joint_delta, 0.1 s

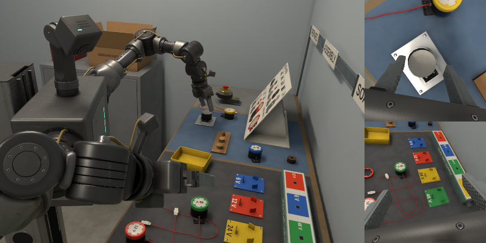R joints 73 105 -24 130 -56 41 -98, 350 -393 289, 58 61 -54, 81 -45 37, 110. L joints 128 57 -124 104 -76 -1 -21, 551 473 79, 33 14 -93, 42 -91 1, 60. Torso joints 594. Base. Camera 301 -847 633, 9 90 -43, 100 -8 4

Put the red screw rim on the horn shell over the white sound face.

R500501499498500501498500 L541445479569493541644503 B500500500
